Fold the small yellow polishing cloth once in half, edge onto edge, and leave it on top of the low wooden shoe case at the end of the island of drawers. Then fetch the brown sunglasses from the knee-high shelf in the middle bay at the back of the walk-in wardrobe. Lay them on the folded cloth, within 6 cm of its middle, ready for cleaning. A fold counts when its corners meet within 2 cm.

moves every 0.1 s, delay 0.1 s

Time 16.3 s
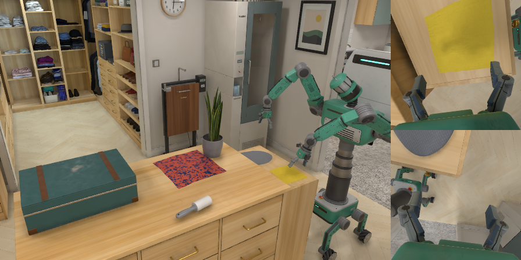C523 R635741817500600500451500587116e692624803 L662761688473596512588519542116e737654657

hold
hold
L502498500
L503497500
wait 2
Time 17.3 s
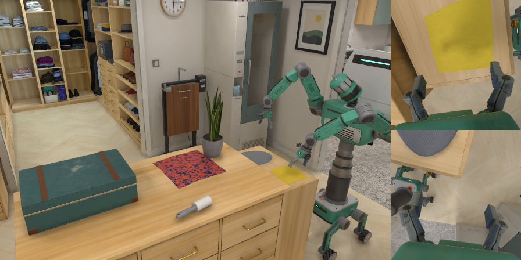C523 R635741813500600500446500584095e692624802 L662761688475596511589518542116e737654657

R507504464500484500460 L501504499499500497500
R507504461500482500461 L501505499498500496460
R507505460500482500500 L501506499498500496460
R507505460499482501500 L500506499498500495471
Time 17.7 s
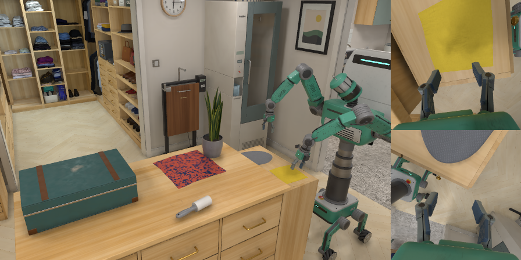C523 R637744798501600501428500570063e693624798 L662763688480597509590515542062e736656658

R508504460499482500500 L500508499497500494500
R508504461500483500500 L500508499497500494500
R507505461500483500500e498507481 L500508499498500495500
R507505460499482500500e497508482 L500507499498500495500
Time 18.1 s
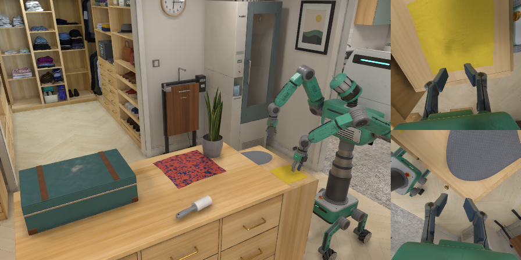C523 R640747778500600501411500545037e694627789 L662768688489599505591508542037e731662661

R507505459499482500500 L501507499497500495500
R507505460499482500500 L501506499498500496500
R508504460499482500500 L501505499498500496500
R507504461499483501500 L501504499498500497500
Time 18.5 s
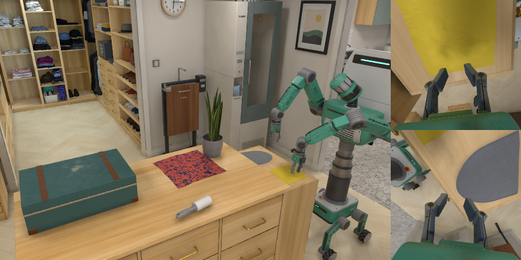C523 R642750763500600501402500522037e693629783 L661771687495600502591503541037e729665663

R507505460499482501500 L501503500499500498500
R507505460500482500500 L501501500499500498500
R507505460500482500500 L501501500
R507505461499482500500 L501500500
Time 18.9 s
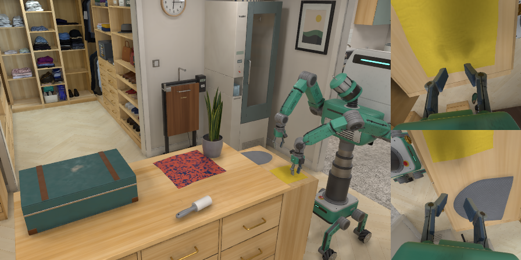C523 R645753743500600501400500491037e693634774 L661773687500600500591500541037e727668665

R507506460499483500500 L501499500500500500500
R507510460500483500500e496520478 L501498500
R506516461500483500500e494524476
R502527470499487500500
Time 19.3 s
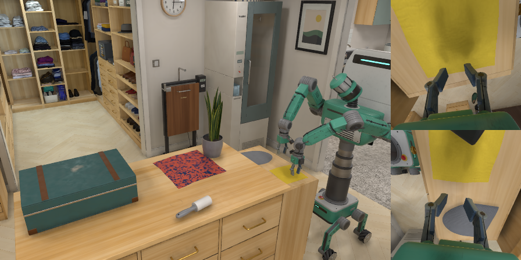C523 R647757727500600501405500468037e692640768 L661773687500600500591500541037e727668665

R498535482499493500500
R497532492499497501500
R498522498
R500509500
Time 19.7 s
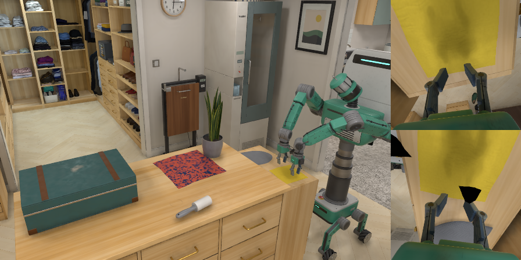C523 R646772720500600500409500458037e686653760 L661773687500600500591500541037e727668665

R500501501
hold
hold
hold
hold
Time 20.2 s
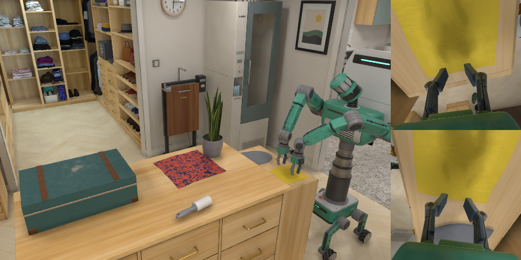C523 R646773720500600500409500459037e686653760 L661773687500600500591500541037e727668665

R502498500
R502497500
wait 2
R501498501
hold
R502502500 L501502500
R503510499e492511499 L501510501
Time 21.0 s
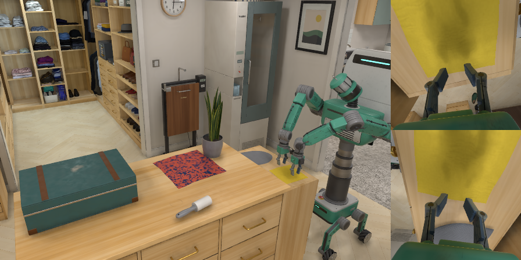C523 R646772720500600500409500459037e686653760 L661773687500600500591500541037e727668665

R503515498e489515498 L501515501
R502516498500501500500 L501515501500501500500
R502513499 L501513500
R502511500500500500500 L502511500
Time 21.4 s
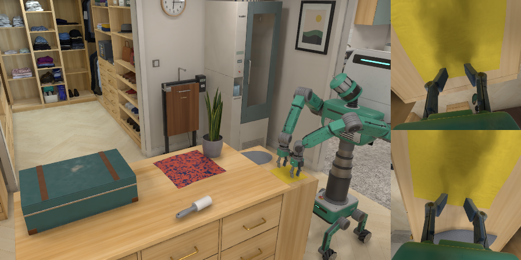C523 R647779719500600500409500459037e683658758 L661780687500600500591500540037e725673665

R501507500 L502507501
L501503501
hold
hold
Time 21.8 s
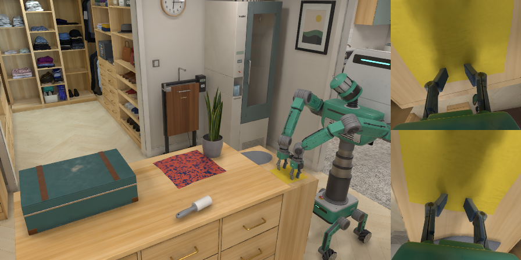C523 R647782719500600500409500459037e682660758 L661782687500600500591500540037e724674666

hold
R501499500
R501500500 L501502501
R501501500
R501502501 L501503501
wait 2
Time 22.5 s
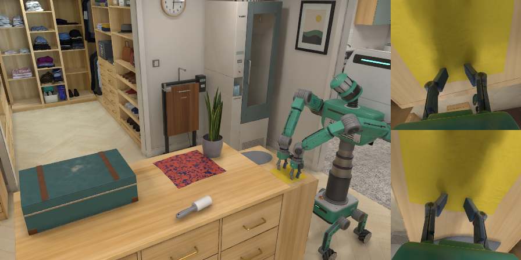C523 R648782719500600500409500459037e682660758 L661782687500600500591500541037e724675666

R500502500500500500495 L501503501500500500495
R499502500 L500503500
R498502500500500500490 L499503500500500500490
R498502499500500500490 L498503499500500500490
R498502499 L498503499500500500497
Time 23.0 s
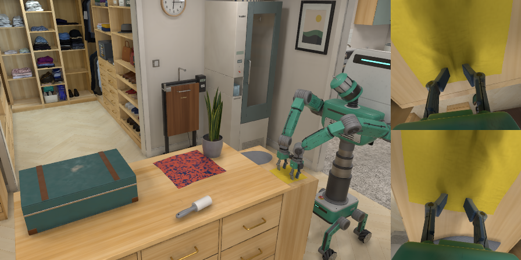C523 R647782719500600500409500459035e682660758 L661782687500600500591500541026e724675666

R498502499500500500497
R498502499500500500490 L499503500500500500495
R498502500500500500490 L498502499
R498502500500500500490 L498502499500500500493
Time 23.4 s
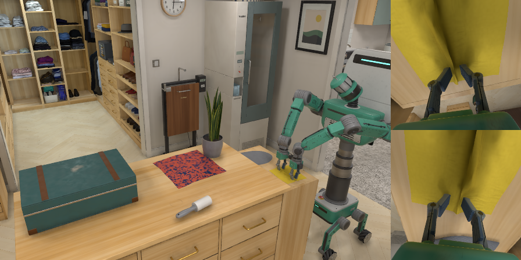C523 R646782718500600500409500459026e681661758 L660782687500600500591500541019e724676666

R498503499500500500492 L498502499
R499502499500500500492 L500502500500500500494
R499502500500500500491 L500502500500500500494
R500502500500500500491 L500502500500500500495
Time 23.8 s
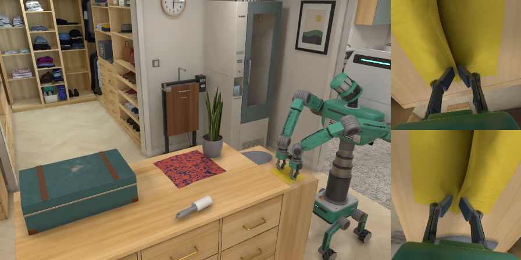C523 R645782718500600500409500459016e681662758 L659782686500600500591500541004e724677666

R501502500500500500495
hold
hold
R501502501
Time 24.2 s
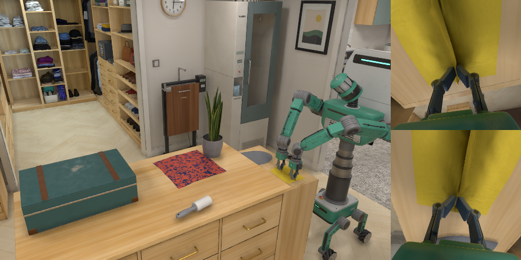C523 R645782718500600500409500459004e681662758 L659782686500600500591500541003e724677666

hold
R501503500
R501503500500500500500
hold
L502503500
R501502500
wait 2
R501503501
L501502500
R501502500
L502503501
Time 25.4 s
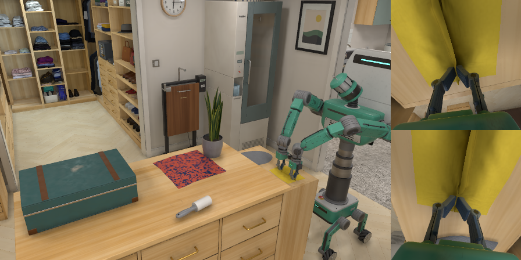C523 R645782718500600500409500459004e681662758 L659782686500600500591500541003e724677666

hold
R501503501
L502502500
hold
R501502500
L501503501
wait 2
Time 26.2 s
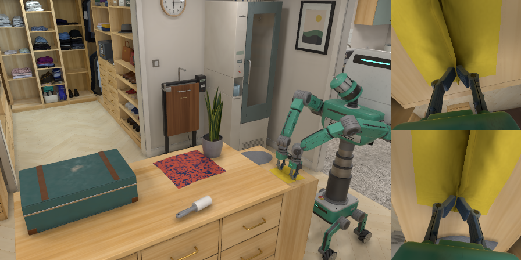C523 R645782718500600500409500459004e681662758 L659782686500600500591500541003e724677666

L502502500
R501503500
hold
hold
R501502501 L501503501
hold
hold
R501503500
hold
hold
R501502500
hold
hold
hold
hold
R501503500
hold
hold
R501502501
hold
hold
R501503500
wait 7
R501502500500500500504
hold
R501503501500500500495
hold
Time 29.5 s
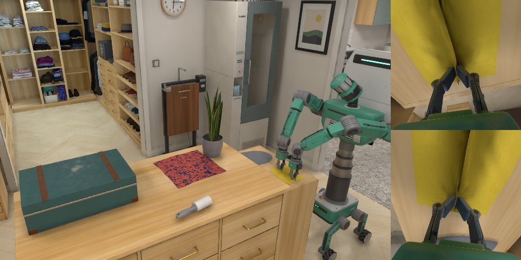C523 R645782718500600500409500459004e681662758 L659782686500600500591500541003e724677666

R501502501
R501502500
hold
hold
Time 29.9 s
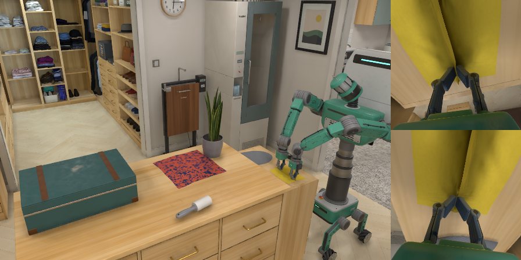C523 R645783718500600500409500459002e681662758 L659782686500600500591500541003e724677666

R501502500500500500528
hold
hold
hold
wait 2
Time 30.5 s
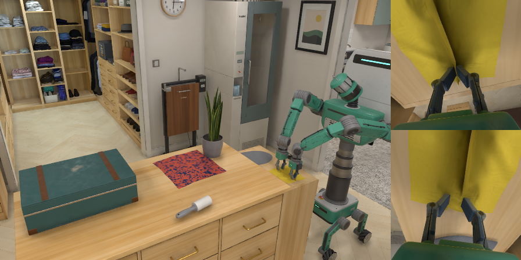C523 R645782718500600500409500459029e681661758 L659782686500600500591500541003e724677666

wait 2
R501500501
R501496501500500499510
R501494500
R500494500
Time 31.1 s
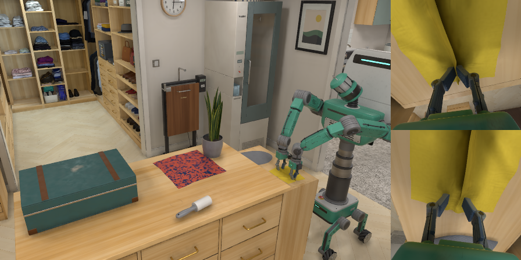C523 R645781718500600500409500459030e681661758 L659782686500600500591500541003e724677666

hold
R500500500
R501503500
R501504500
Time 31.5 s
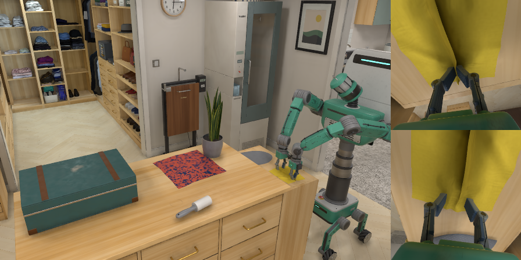C523 R645781718500600500409500459041e681661758 L659782686500600500591500541003e724677666

R501503500
R500502500
R500503501
hold
hold
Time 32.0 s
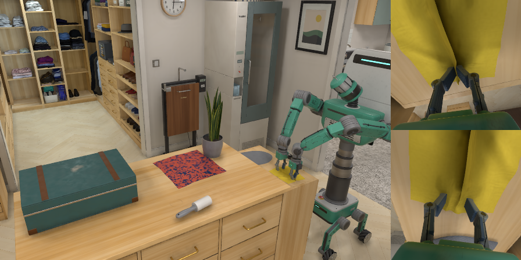C523 R645782718500600500409500459041e681662758 L659782686500600500591500541003e724677666

R500503500500500500495
hold
R501503501
hold
hold
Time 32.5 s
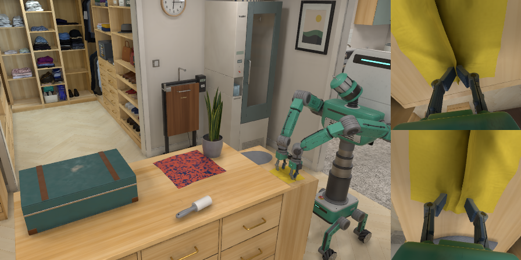C523 R645782718500600500409500459036e681662758 L659782686500600500591500541003e724677666

hold
R501503501500500500497
hold
hold
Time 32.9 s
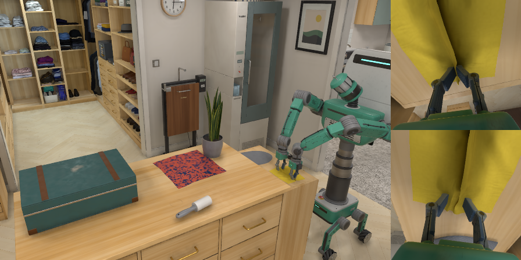C523 R645782718500600500409500459033e681662758 L659782686500600500591500541003e724677666

hold
R501502501500500500494
hold
hold
R501503500
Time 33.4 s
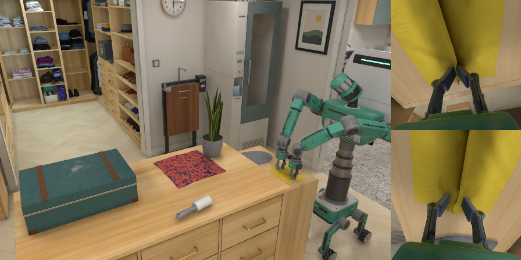C523 R645782718500600500409500460027e681661758 L659782686500600500591500541003e724677666

R501503500500500500494
hold
R501502501
hold
R501502501500500500493
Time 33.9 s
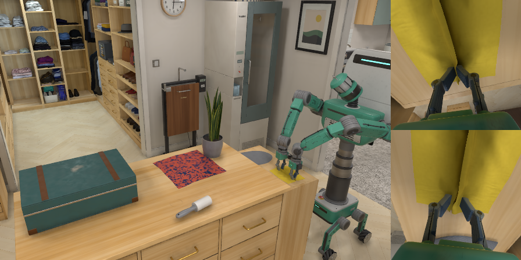C523 R645782718500600500409500460022e681662758 L659782686500600500591500541003e724677666

hold
R500503500
hold
hold
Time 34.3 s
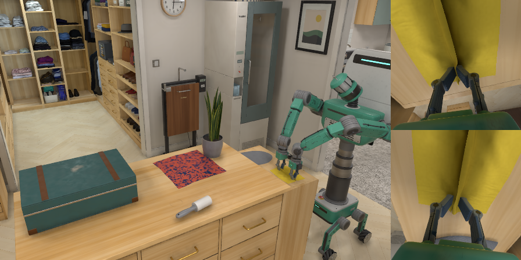C523 R645782718500600500409500460014e681662758 L659782686500600500591500541003e724677666

R501502501
hold
R501503501
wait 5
R501502501
hold
hold
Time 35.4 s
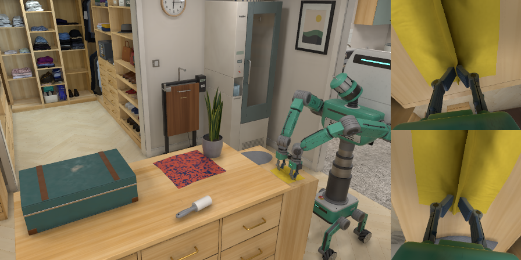C523 R645782718500600500409500460014e681662758 L659782686500600500591500541003e724677666

R501503501
hold
hold
hold
hold
hold
R501502501
hold
R501503501
hold
hold
hold
hold
hold
R501502501
hold
R501503501
hold
hold
hold
hold
hold
hold
R501502501
hold
R501503501
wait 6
R501502501
hold
R501503501500500500493
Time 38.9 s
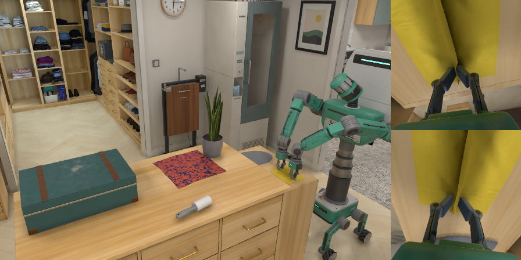C523 R645782718500600500409500460014e681662758 L659782686500600500591500541003e724677666

R501503501500500500493
R501503501500500500493
hold
R501502500500500500495
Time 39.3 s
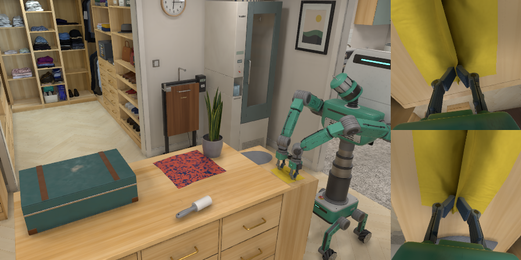C523 R645783718500600500408500460005e681662758 L659782686500600500591500541003e724677666

hold
hold
hold
R501503501
hold
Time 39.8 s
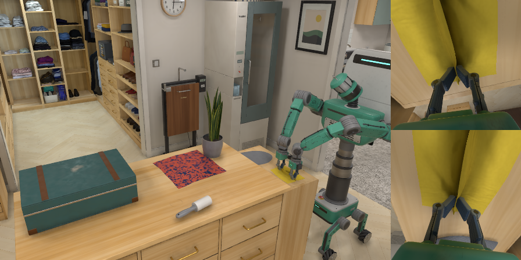C523 R645783718500600500408500460003e681662758 L659782686500600500591500541003e724677666

hold
hold
R497494499 L498494499
R493486497500499500500 L495485497
R490477496 L491476496
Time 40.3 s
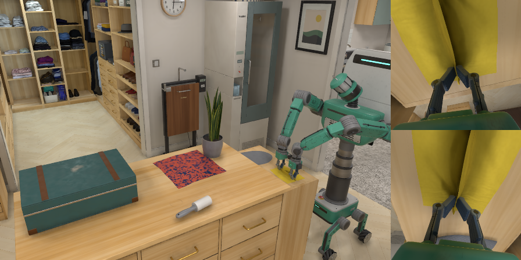C523 R644781717500600500409500460003e681661758 L658781686500600500591500541003e724677666

R489474496 L490473496
R487475495499500502500 L488474494499500502500
R485477494499500503500 L486476493499500503500
R484477493498500503500 L484476493498500504500
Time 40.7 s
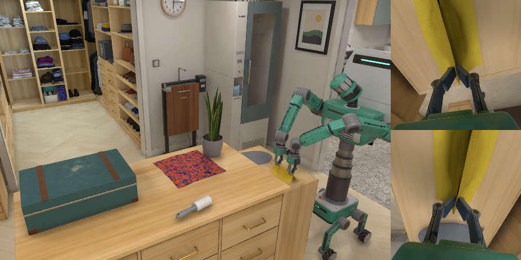C523 R637770715498600499409497459003e681657761 L651769683498600499591502541003e725672666

R484478493498500504500 L484477493498500504500
R486482494498500504500 L486481494498501503500
R490487495499500503500 L490486495499500503500
R495492497 L495492497
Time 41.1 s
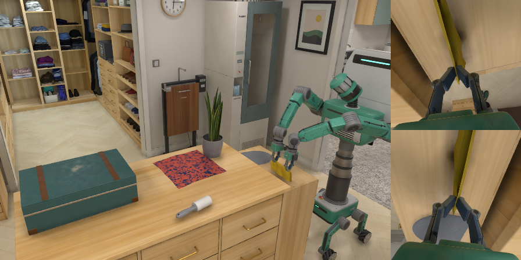C523 R630762712493600497409492459003e682655762 L645761680493600497591508541003e725671667

hold
R501499500 L502499500
hold
hold
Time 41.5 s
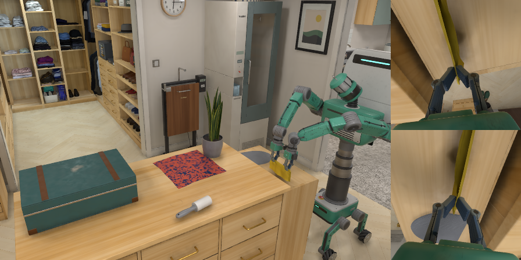C523 R630762712492600497409492459003e682655762 L644761680492600497591508541003e725671667

hold
hold
hold
hold
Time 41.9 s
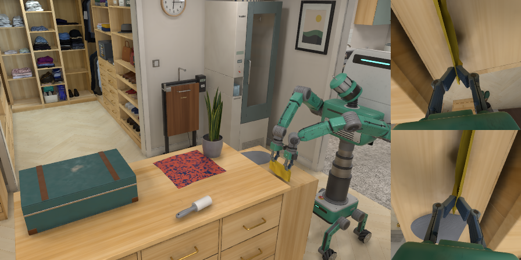C523 R630762712493600497409492459003e682655762 L644761680492600497591508541003e725671667

hold
Le499510493
Le499515486
R501498500 Le499516486
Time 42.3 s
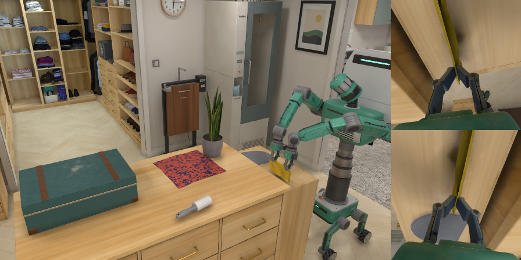C523 R630762712493600496409492459003e682655762 L644761680493600497591508541003e725673664

Le499516487
Re494504503
Re485505511 Le498509497
Re479507518
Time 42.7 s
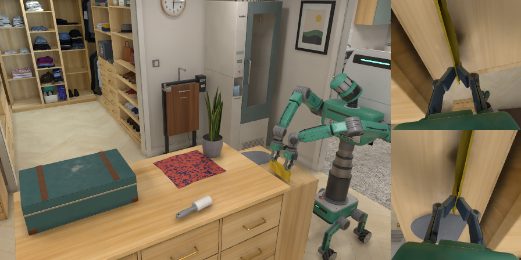C523 R630762712492600497409492459003e679655764 L645761680492600497591508541003e726676660

Re477509520
Re478511519
Re478513519
Re478515519
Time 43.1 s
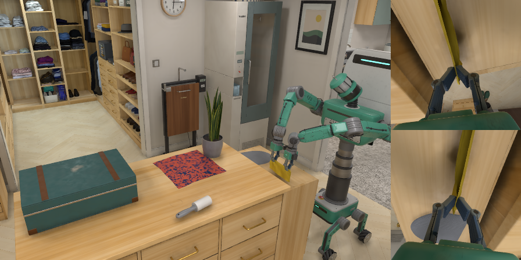C523 R630762712493600497409492459003e671658773 L644761680492600497591508541003e726677660

Re478518520
Re479520519
Re479523519
Re480525518
